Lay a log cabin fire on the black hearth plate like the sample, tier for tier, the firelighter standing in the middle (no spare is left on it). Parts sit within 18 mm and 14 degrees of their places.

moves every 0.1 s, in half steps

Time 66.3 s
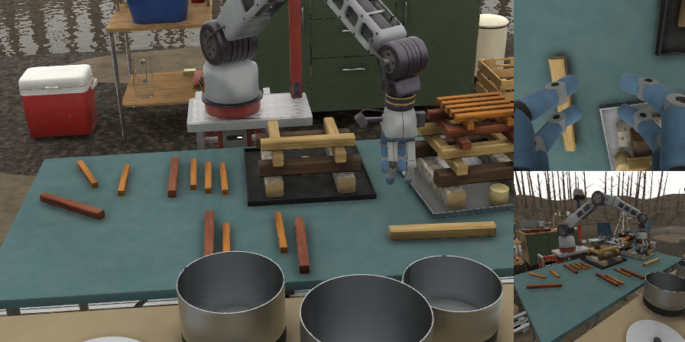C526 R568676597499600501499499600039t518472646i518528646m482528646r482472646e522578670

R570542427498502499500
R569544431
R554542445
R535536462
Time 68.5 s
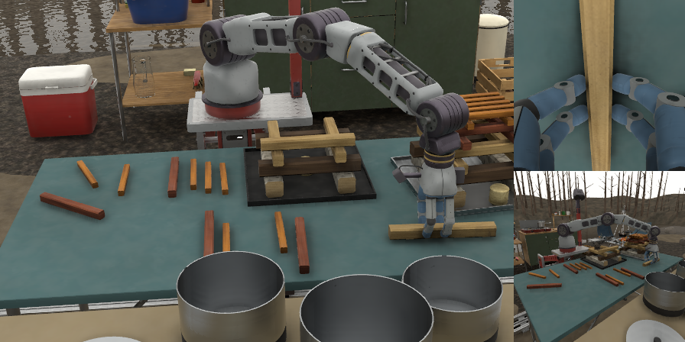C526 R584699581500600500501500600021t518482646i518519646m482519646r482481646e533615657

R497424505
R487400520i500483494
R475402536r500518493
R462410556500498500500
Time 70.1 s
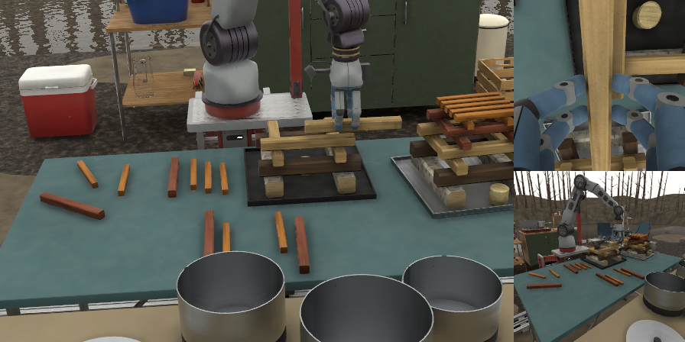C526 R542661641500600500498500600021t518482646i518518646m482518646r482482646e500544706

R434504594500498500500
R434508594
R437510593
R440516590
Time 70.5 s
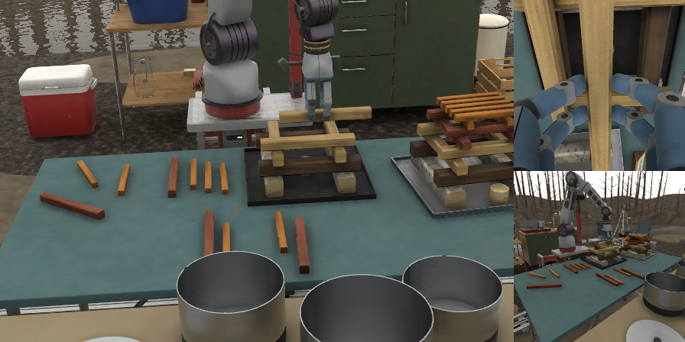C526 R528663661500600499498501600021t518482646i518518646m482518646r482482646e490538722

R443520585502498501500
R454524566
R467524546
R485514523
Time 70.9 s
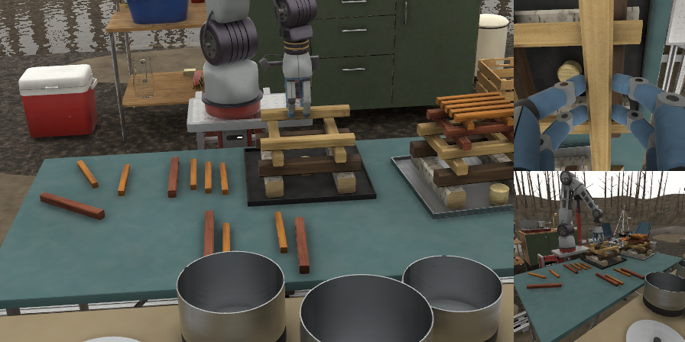C526 R518668676500600500497500600021t518482646i518518646m482518646r482482646e484535730

R496504507
hold
hold
R500512500
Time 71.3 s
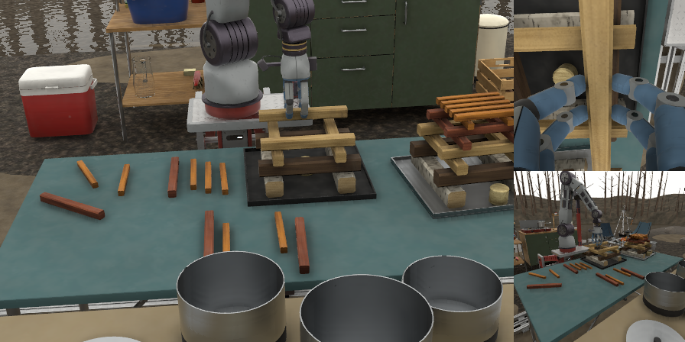C526 R518668677500600500497500600021t518482646i518518646m482518646r482482646e484535731

R499524502t500509497i500488496m500486495r500514495
R499524502t500503499i500496499m500495499r500505499
R500516500t500499500i500501500m500501500r500499500
hold
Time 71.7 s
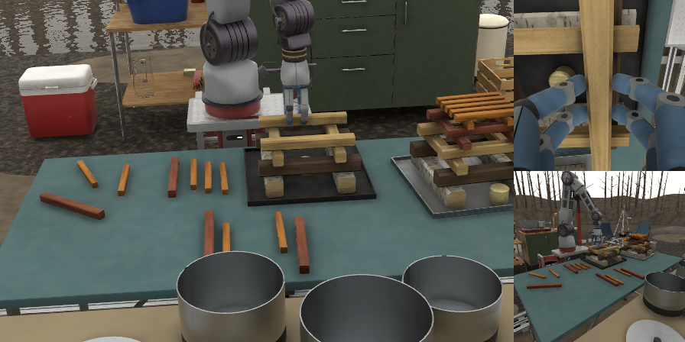C526 R518673677500600500497500600023t518481646i518520646m482519646r482481646e486536727

Rt500499500r500499500
Rt500499500i500500499m500500499r500499500
Rt500497500i500502500m500502500r500497500
Rt500496500i500504500m500504500r500496500
Rt500497500
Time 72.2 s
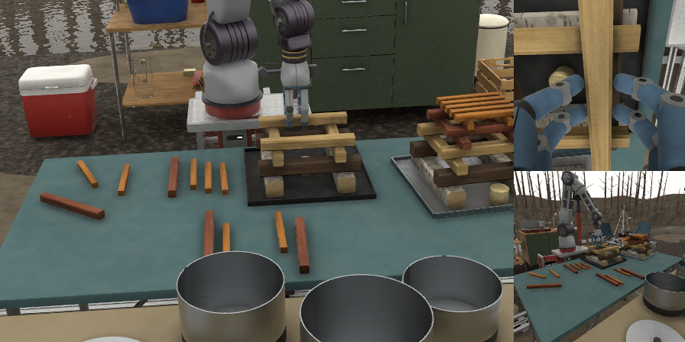C526 R518673677500600500497500600030t518477646i518523646m482523646r482477646e486536727

R498496499t500498500i500503500m500503500r500497500
R494468499500504500500t500499500m500502500
R486440497500510500500i500501500r500499500
R464442494500522500500t500500501i500500501m500500501
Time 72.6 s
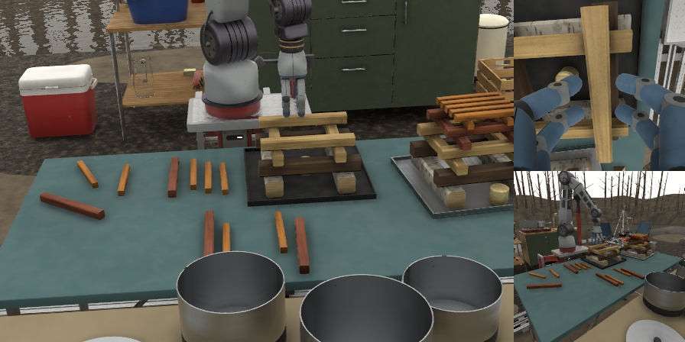C526 R515665676500600500502500600033t518475646i518525646m482525646r482475646e483535732

R443464487500532500500i500500501
R428482485500538500500
R426492484500540500500
R426500484500540500500
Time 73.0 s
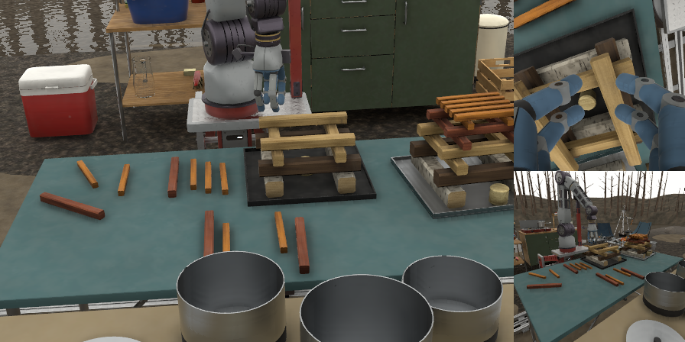C526 R500661673501600500530500595033t518475647i518525647m482525647r482475646e478534739

R425504483501538503500
R425506483501538503500
R426510484499540502500
R426514484499540502500
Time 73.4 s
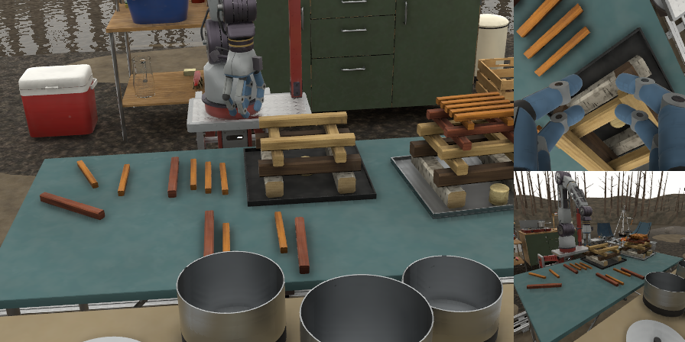C526 R484663670501600500556500583033t518475647i518525647m482525647r482475646e477535738

R426514484499538502500
R426516484500538500500
R426518484500538500500
R429522483501540503500
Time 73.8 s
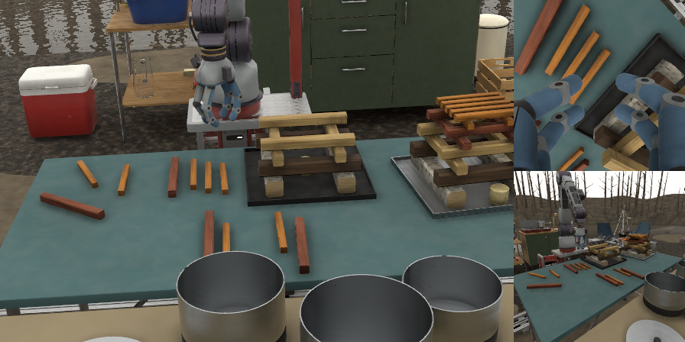C526 R469667666501600500577499563033t518475647i518525647m482525647r482475646e475535732

R430524486501540503500
R431528484499538502500
R431530484499538502500
R433534485499540502500
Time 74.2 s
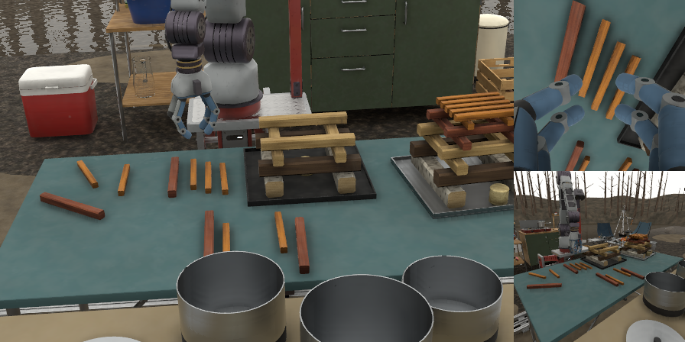C526 R454673663500600500592500538033t518475647i518525647m482525647r482475646e470537722

R436540487500540500500
R442546488502538501500
R449552490501536503500
R464554491499528502500
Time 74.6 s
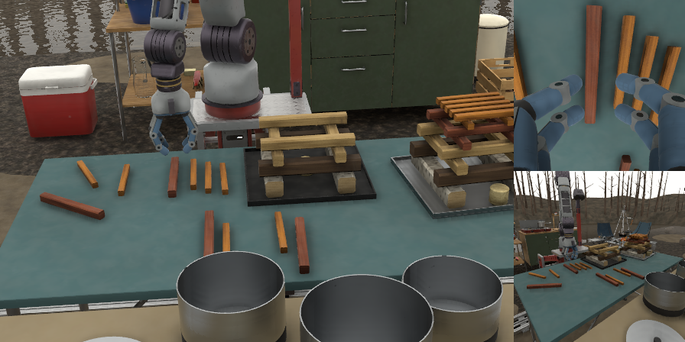C526 R442683661500600500599500511033t518475647i518525647m482525647r482475646e462541710

R480550495499520502500
R491530500
R497510501500502500500
hold
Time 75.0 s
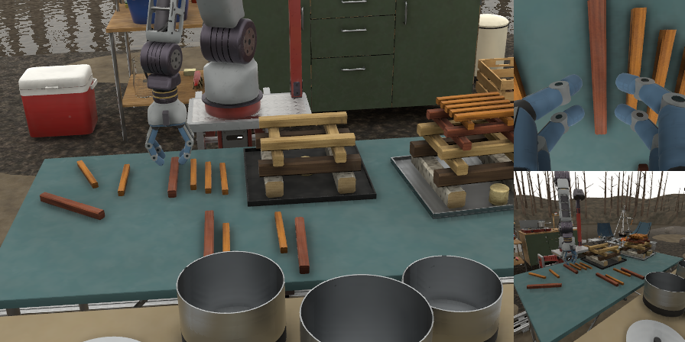C526 R440689660500600500600500505033t518475647i518525647m482525647r482475646e458544703

hold
R500526500
R500550500500502500500
R500552500
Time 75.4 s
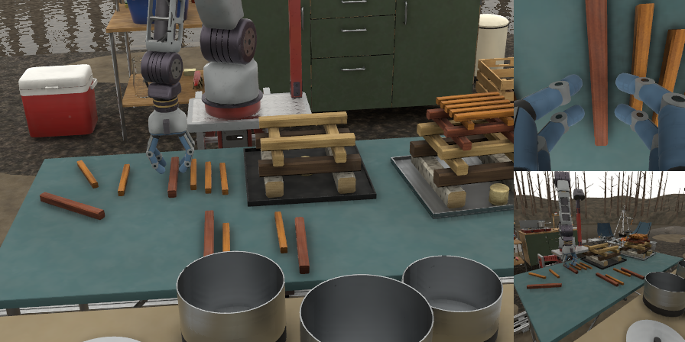C526 R440695660500600500600500504033t518475647i518525647m482525647r482475646e456546698

R502536501t500502500i500498500m500498500r500501500
R500524500t500506500i500494500m500494500r500505500
R500514500i500491500r500508500
Rt500506500i500495500m500494500r500510501
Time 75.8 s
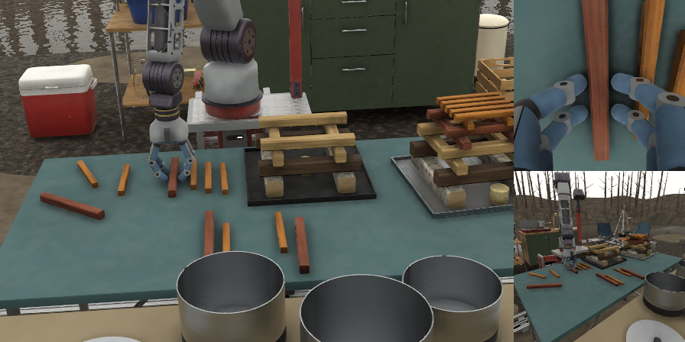C526 R440700660500600500600500504022t518481647i518519647m482520647r482480646e454550693

Rt500506500i500494500m500494500r500504500
Rr500504500
Rt500504498i500492497m500493497r500506497
Rt500509496i500486494m500487494r500513494
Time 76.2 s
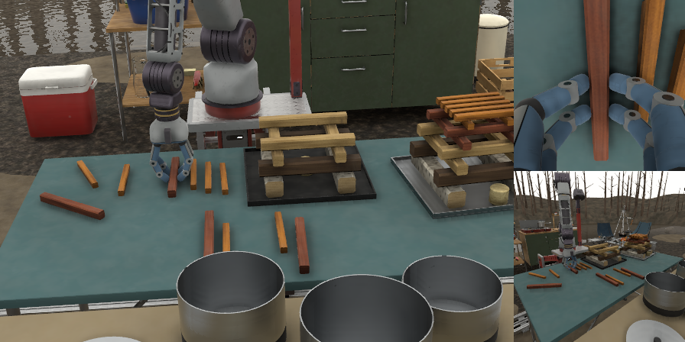C526 R440700660500600500600500504016t518484647i518516647m482516647r482484646e454550693

Rt500511495i500483493m500485493r500516493
R500494500t500512495i500483493m500484493r500516493
R504466500
R513434501r500516494
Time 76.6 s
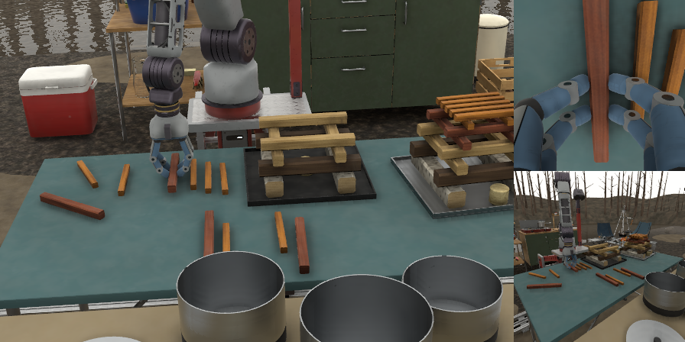C526 R441695660500600500600500504015t518484646i518515646m482515646r482485646e455548696

R538420501i500483493
R564424499
R582432497
R590440500
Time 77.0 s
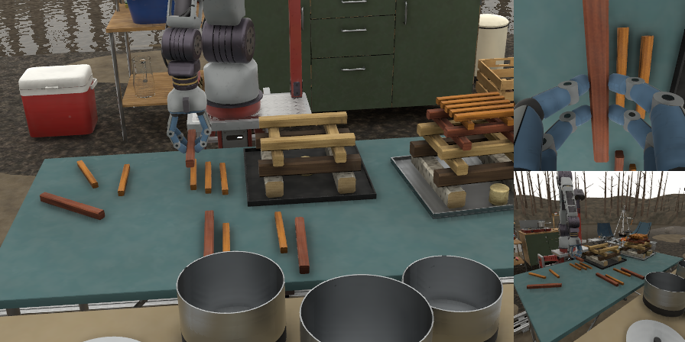C526 R455679660500600500600500504015t518484646i518515646m482515646r482485646e467540711

R594448500
R597452499
R598456497
R599460498501502498500
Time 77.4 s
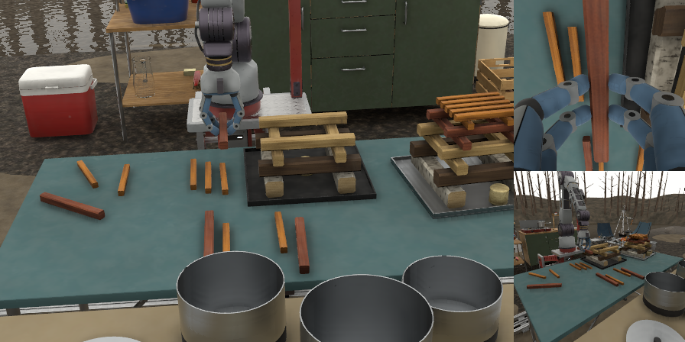C526 R475669660499600500600501504015t518484646i518515646m482515646r482485646e475536723

R601464499
R602466497
R602470497
R598478497
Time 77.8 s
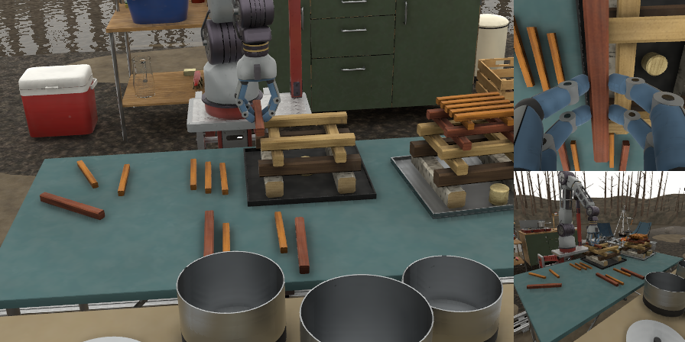C526 R497662660499600500600501503015t518484646i518515646m482515646r482485646e480536727

R579492498
R557506497
R531508499
hold
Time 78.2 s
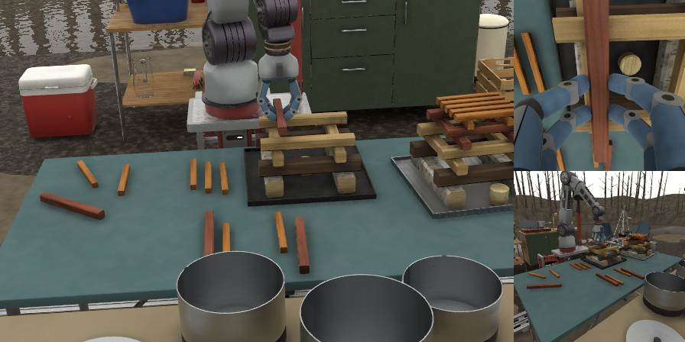C526 R507663660499600500600500503015t518484646i518515646m482515646r482485646e483536725

hold
hold
hold
R500512500
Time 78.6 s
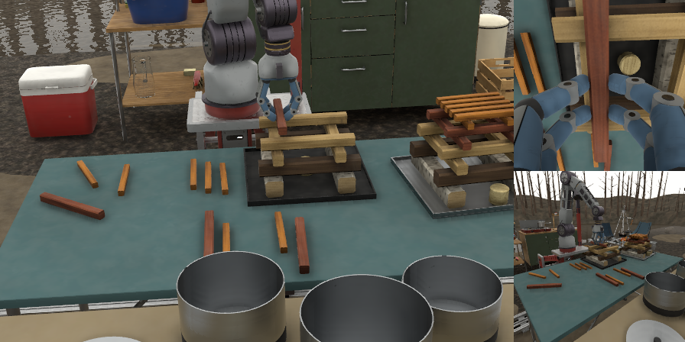C526 R507663660500600500600500503015t518484646i518515646m482515646r482485646e483536725

R498524499t500509497i500487495m500488496r500512496
R498524499t500503499i500495499m500496499r500504499
R500516500t500499500i500501500m500501500r500499500
hold
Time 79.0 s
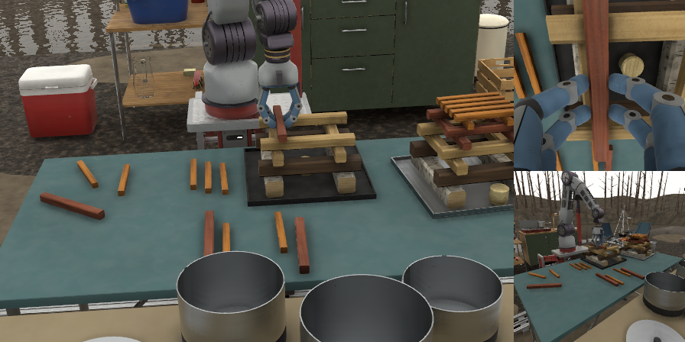C526 R507667660500600500600500503018t518483647i518517647m482517646r482483646e484537722

Rt500499500
Ri500501500m500501500r500499500
R500500500t500497500i500503500m500503500r500497500
Rt500495500i500506500m500506500r500494500
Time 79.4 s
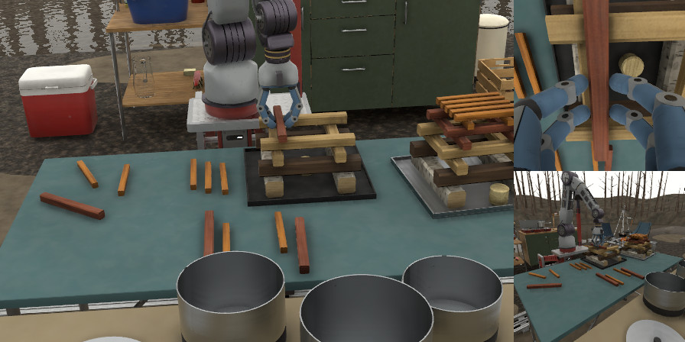C526 R507667660500600500600500503022t518481647i518519647m482519646r482481646e484537722

Rm500504500r500495500
Rm500503500r500497500
R498494499
R492470498500504500500
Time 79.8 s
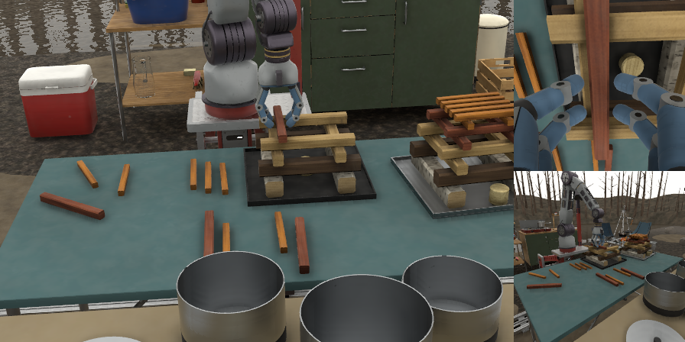C526 R507666660500600500600500503030t518477647i518523647m482523646r482477646e484537722

R482446495500510500500t500498500i500501500m500502500r500498500
R459454491500522500500i500502500m500502500
R438476484500532500500t500498500m500502500r500498500
R426494481500536500500
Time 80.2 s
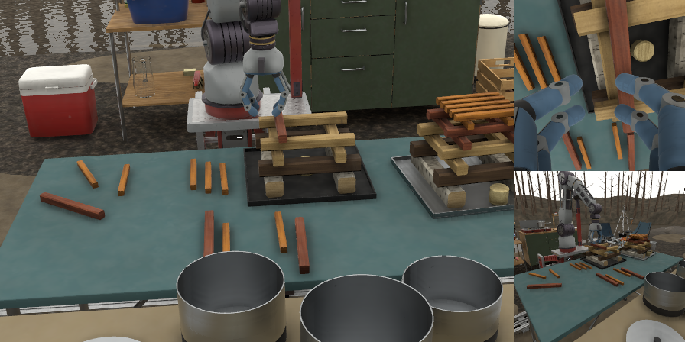C526 R497658657501600500599499485033t518475647i518525647m482524646r482476646e480536728

R424502480500538500500
R424508480499538502500
R424508480499538502500
R426510481501536503500
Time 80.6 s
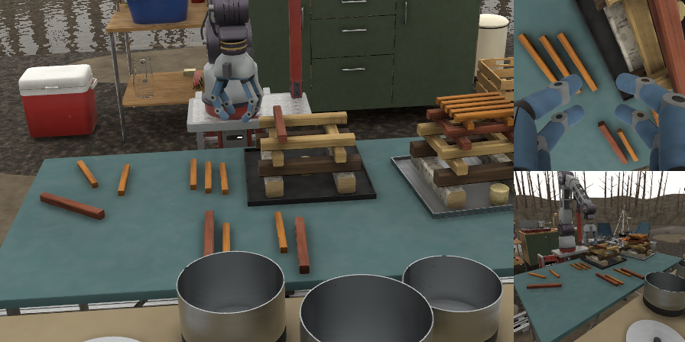C526 R480659653501600500591499458034t518475647i518525647m482525646r482475646e477536726

R426512481502536501500
R426514481500538500500
R426514481499538502500
R427516480499538502500
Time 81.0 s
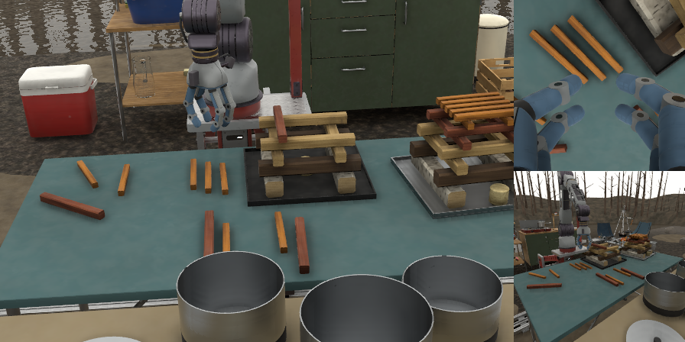C526 R464662649500600500576500435034t518475647i518525647m482525646r482475646e473537720

R426516481499538502500
R426516481499536502500
R428516481499536502500
R428518481500538500500
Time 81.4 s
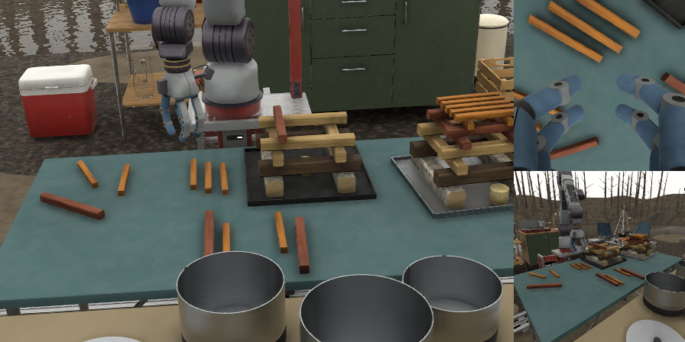C526 R449666645500600500555500416034t518475647i518525647m482525646r482475646e468539713

R427518482500538500500
R426518481502536501500
R426520481501536503500
R428520481499538502500
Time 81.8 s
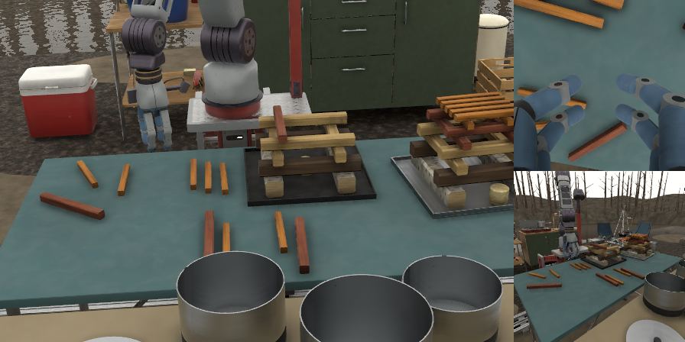C526 R433670641500600500529500404034t518475647i518525647m482525646r482475646e460543705

R428520481499538502500
R427522482500538500500
R427522482500538500500
R427520482499536502500
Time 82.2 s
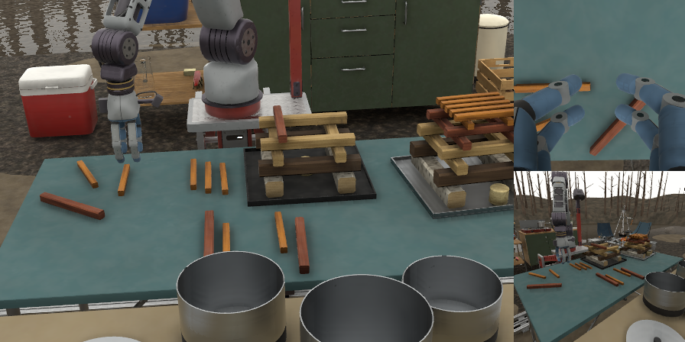C526 R417675637500600500501500400034t518475647i518525647m482525646r482475646e452547699

R428522481499536502500
R428524481500538500500
R428524481500538500500
R429526483499536502500
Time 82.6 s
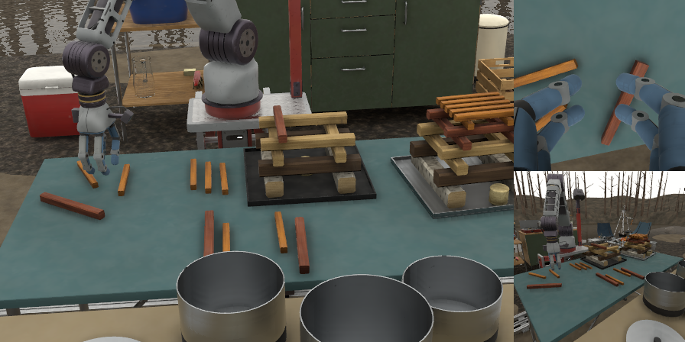C526 R402680632500600500474500404034t518475647i518525647m482525646r482475646e442554692

R429526483499536502500
R430528482500538500500
R432530483500536500500
R444532485499526502500
